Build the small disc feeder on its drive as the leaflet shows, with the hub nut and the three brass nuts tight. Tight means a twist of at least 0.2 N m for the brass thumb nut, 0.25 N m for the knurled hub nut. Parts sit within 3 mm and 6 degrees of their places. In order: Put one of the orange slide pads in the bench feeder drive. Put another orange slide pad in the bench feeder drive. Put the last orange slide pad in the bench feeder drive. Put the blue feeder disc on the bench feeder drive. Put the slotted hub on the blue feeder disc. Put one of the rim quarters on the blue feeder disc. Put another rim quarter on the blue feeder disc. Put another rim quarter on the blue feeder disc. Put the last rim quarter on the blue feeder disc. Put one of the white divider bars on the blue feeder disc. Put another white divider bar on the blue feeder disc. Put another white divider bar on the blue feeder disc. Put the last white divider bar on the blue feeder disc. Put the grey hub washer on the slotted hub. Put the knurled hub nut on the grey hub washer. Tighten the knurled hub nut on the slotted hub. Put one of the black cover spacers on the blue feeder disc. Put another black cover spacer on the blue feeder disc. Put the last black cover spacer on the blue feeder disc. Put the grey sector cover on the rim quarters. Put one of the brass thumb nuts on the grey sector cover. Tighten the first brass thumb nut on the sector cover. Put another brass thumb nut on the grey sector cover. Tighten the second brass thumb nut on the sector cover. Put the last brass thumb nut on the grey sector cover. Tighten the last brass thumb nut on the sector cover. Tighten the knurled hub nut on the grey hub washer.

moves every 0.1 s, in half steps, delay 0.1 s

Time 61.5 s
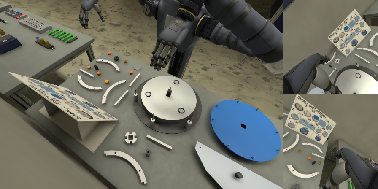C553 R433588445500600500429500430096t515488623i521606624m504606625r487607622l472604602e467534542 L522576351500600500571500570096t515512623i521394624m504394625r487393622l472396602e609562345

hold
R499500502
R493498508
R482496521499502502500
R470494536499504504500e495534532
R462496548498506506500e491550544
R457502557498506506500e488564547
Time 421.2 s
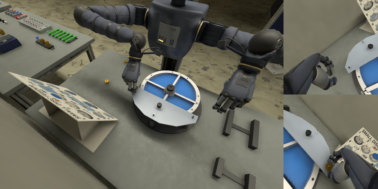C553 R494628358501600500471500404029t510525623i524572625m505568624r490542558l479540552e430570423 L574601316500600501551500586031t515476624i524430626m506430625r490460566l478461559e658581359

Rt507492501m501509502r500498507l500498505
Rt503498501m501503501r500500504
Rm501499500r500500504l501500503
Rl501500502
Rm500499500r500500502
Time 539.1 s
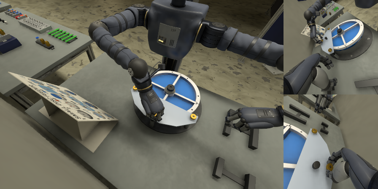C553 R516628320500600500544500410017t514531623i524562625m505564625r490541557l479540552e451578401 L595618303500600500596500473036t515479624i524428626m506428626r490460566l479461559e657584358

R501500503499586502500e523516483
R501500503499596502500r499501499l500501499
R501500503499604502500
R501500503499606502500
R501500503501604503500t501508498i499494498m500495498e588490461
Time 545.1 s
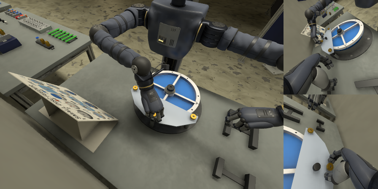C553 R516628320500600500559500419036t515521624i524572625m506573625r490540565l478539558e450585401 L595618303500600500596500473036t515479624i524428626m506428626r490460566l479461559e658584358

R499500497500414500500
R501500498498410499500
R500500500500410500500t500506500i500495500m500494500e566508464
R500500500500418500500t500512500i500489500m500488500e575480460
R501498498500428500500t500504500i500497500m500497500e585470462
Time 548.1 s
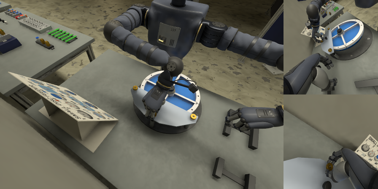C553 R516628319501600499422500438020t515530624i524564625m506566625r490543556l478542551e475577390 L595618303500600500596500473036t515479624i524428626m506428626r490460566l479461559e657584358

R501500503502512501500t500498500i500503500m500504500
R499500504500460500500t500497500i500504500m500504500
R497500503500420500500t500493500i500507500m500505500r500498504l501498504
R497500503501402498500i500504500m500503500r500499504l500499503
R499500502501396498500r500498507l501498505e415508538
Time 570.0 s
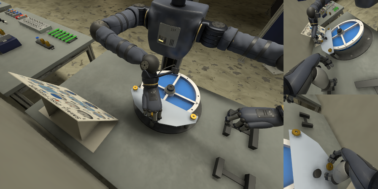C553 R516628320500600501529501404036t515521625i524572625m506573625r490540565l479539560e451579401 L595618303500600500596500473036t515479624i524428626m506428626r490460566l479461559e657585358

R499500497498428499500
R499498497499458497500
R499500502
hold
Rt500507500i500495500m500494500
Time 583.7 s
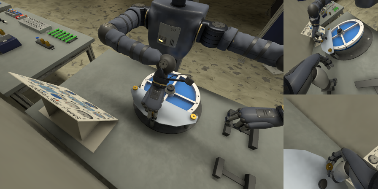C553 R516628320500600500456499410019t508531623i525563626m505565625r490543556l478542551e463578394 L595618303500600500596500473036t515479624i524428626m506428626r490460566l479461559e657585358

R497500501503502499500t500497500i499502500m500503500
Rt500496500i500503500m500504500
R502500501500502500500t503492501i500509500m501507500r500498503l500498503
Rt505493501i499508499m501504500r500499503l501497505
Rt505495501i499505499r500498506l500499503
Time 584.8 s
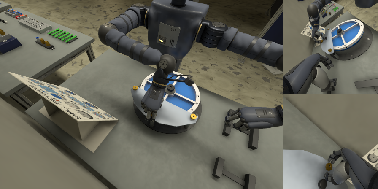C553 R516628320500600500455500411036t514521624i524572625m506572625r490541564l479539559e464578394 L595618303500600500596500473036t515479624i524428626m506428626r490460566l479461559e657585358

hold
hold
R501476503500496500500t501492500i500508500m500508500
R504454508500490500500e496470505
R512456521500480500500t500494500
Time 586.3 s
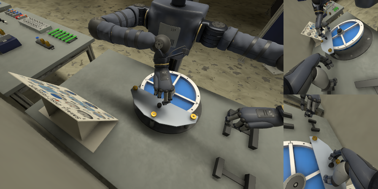C553 R529620342500600500523499403051t515514624i524580625m506580625r490541566l479539560e450575402 L595618303500600500596500473036t515479624i524428626m506428626r490460566l479461559e657585358

R526500541502464501500
R526498541502464501500
R526500541500462500500
R526500541501462498500
R524500540501464498500e494506504
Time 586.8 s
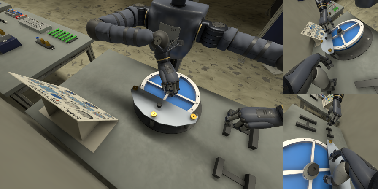C553 R536620352500600500552500415051t515514624i524580625m506580625r490541566l479539560e448578403 L595618303500600500596500473036t515479624i524428626m506428626r490460566l479461559e657585358

R520500534500472500500e497498503
R515500524500478500500
R509500516502484501500
R505500510502492501500
hold
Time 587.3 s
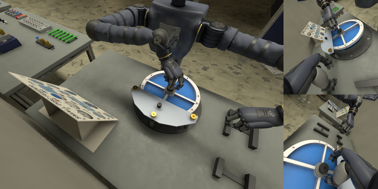C553 R540620359499600500570500428051t515514624i524580625m506580625r490541566l479539560e447578404 L595618303500600500596500473036t515479624i524428626m506428626r490460566l479461559e657585358

R501500503500498500500
hold
hold
hold
R500512500501500498500
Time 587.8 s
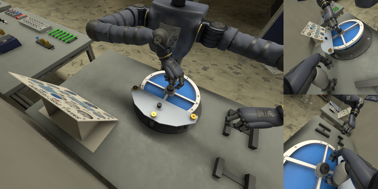C553 R540620359499600500571500429051t515514624i524580625m506580625r490541566l479539560e447578404 L595618303500600500596500473036t515479624i524428626m506428626r490460566l479461559e657585358

R502526501
R500534500499500497500
R500532500
R500526500
R502518501
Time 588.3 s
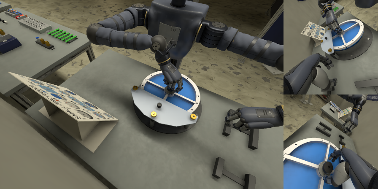C553 R540628359501600500571499429051t515514624i524580625m506580625r490541566l479539560e446584404 L595618303500600500596500473036t515479624i524428626m506428626r490460566l479461559e657585358

R502510501
hold
hold
hold
Rt500509500i500492500m500492500
R500500500501500503500t500513500i500488500m500488500
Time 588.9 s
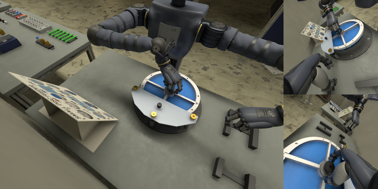C553 R540629359501600500571499429047t515516624i524578625m506578625r490541566l479539560e447584404 L595618303500600500596500473036t515479624i524428626m506428626r490460566l479461559e657585358

Rt500512500i500488500m500488500
Rt500502500i499500500m500499500
Rt501513497i499497499m500495497r500500499l500501498
Rt502525492i498491497m499490495r500500497l501500497
Rt503529490i499488497m499487495l501501497
Rt502524492i499490497m499488496r500500497l501501497
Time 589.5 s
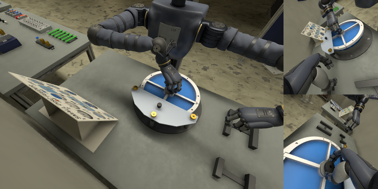C553 R540629359500600500571500429032t515524624i524570625m506571625r490541563l479539557e447584403 L595618303500600500596500473036t515479624i524428626m506428626r490460566l479461559e657585358

Rt501522494i499489498r500500497
Rt502525493i498488498m500486496l500500498
Rt501522494i499489498m500488497r500500497l500500498
Rt501521494i499490498m500489497l500500498
R498498499500504500500r500501497l500501498
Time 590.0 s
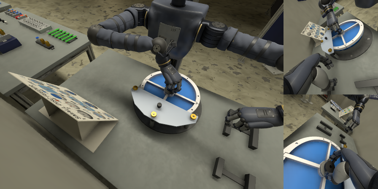C553 R540629359500600500571500429032t515523624i524570625m506571625r490541559l479540554e447584403 L595618303500600500596500473036t515479624i524428626m506428626r490460566l479461559e657585358

R500498500498514499500l500501498
R500498500498524499500
R500498500500530500500t502523494m500488496r499501499l500501499
R500498500500534500500t504526492i498489497m499486495
R500498500500534500500t507529491i498488497m499484494r500501499
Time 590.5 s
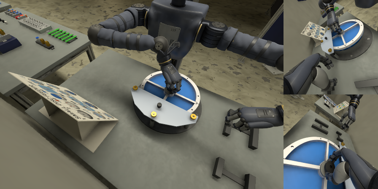C553 R541629359501600500554499416031t510524624i524568625m507572626r490542556l478542551e449583402 L595618303500600500596500473036t515479624i524428626m506428626r490460566l479461559e657585358

R500498500500534500500t509530490i498488496m498483493r500501499
R498498499499534502500t512530490e524484485
R498498499499532502500t514530491
R498498499500522500500t516529491i497490497
hold
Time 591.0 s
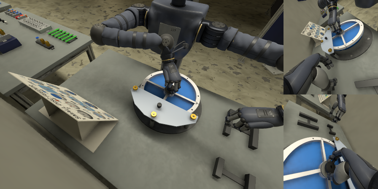C553 R541629359501600499532499405029t505525623i525566624m506572625r490543556l478542551e453581399 L595618303500600500596500473036t515479624i524428626m506428626r490460566l479461559e657585358

Rt519528491m500483494
hold
R496498499t513521495i498493498m499488496
R494498498t505507499i499498499m499496499
Rt499499500i500501500m499501500
R494498498502504501500t500498500i499502500m500502500
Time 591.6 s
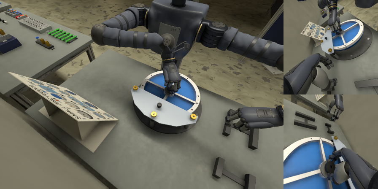C553 R541629359501600499530499405032t506523623i526568625m506572625r490543556l478542551e453581399 L595618303500600500596500473036t515479624i524428626m506428626r490460566l479461559e657585358

R496500499502504501500t500497500i499502500m500503500
R497500501t500496500i499503500m500504500
R499500502500502500500t504490500i499510500m500508500r500498504l501498503
Rt507492501i499511501m500505500r500499504l500499503
Rt507496501i499506501m500502500r500500505l500498505
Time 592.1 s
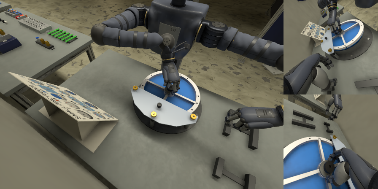C553 R540629359501600500527500404051t509514624i525579625m506580626r490541559l478541553e453581399 L595618303500600500596500473036t515479624i524428626m506428626r490460566l479461559e657585358

Rt505500501i499501500r500499505
Rr500500503
R499496502r500500502l501500502
R499472502t501500500r500500502
R497444501500504500500r500499503l500500502
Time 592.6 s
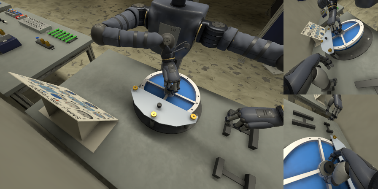C553 R540626359501600500528500404051t514514625i524580625m506580626r490541564l479539558e453580399 L595618303500600500596500473036t515479624i524428626m506428626r490460566l479461559e657585358

R486420504500514500500r500500502l500500502
R472408507500522500500r500500501e495438515
R450416515500526500500
R429432522500528500500t500496500i500504500m500504500
R413454525500528500500t500490500i500509500m500509500
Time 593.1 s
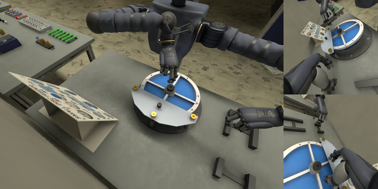C553 R528604362501600499506499400056t515512625i524583625m506582626r490541566l478539560e448567405 L595618303500600500596500473036t515479624i524428626m506428626r490460566l479461559e657585358

R404470526502528501500
R401484529502528501500
R401494529501528503500
R401498529501528503500e442502571
R401500529500528500500e446504576
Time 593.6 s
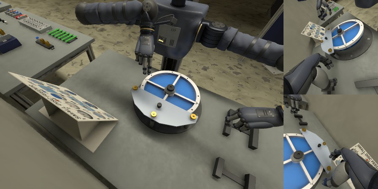C553 R504601369500600500482500402070t515504625i524589625m506589625r490541566l478539560e432566422 L595618303500600500596500473036t515479624i524428626m506428626r490460566l479461559e657585358

R398500530500528500500e452510578
R398500530502528501500e455512580
R401500529502528501500
R405500528499526502500
R420500523499522502500
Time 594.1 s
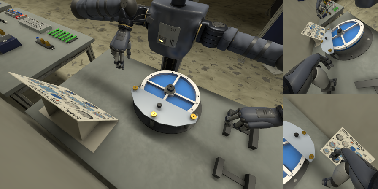C553 R474601377501600499455499410070t515504625i524589625m506589625r490541566l478539560e420570444 L595618303500600500596500473036t515479624i524428626m506428626r490460566l479461559e657585358

R438500519502516501500
R460500511502512501500
R477498507
hold
R497500501500502500500
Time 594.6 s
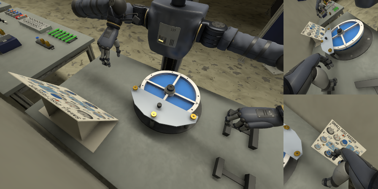C553 R466601380500600500449500414070t515504625i524589625m506589625r490541566l478539560e418572452 L595618303500600500596500473036t515479624i524428626m506428626r490460566l479461559e657585358

hold
hold
hold
hold
hold
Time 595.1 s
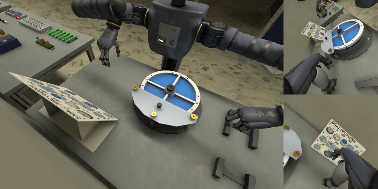C553 R466601380500600500448500414070t515504625i524589625m506589625r490541566l478539560e418572452 L595618303500600500596500473036t515479624i524428626m506428626r490460566l479461559e657585358

hold
hold
hold
hold
hold
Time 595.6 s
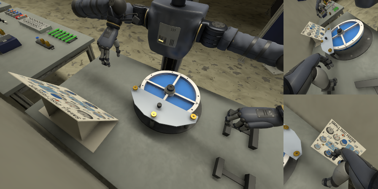C553 R466601380500600500448500414070t515504625i524589625m506589625r490541566l478539560e418572452 L595618303500600500596500473036t515479624i524428626m506428626r490460566l479461559e657585358

done
